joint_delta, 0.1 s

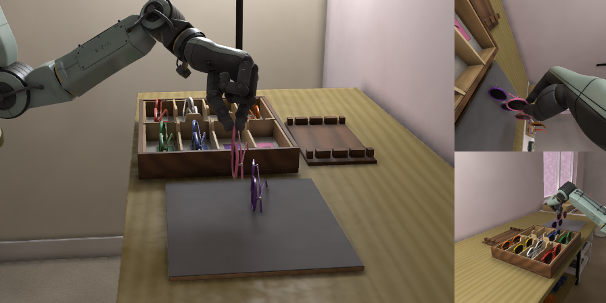R joints 13 11 110 -40 -69 -13, 608 -279 139, -5 -72 -69, 94 -26 20, 0, tips 19 45 148, 23 62 150, 8 52 77, -13 50 70. Torso joints 601. Base. Camera 426 -1301 467, 15 93 -35, 99 -16 0

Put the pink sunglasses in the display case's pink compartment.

R498501499498499501501t501510497i501491496m500501498r500501498
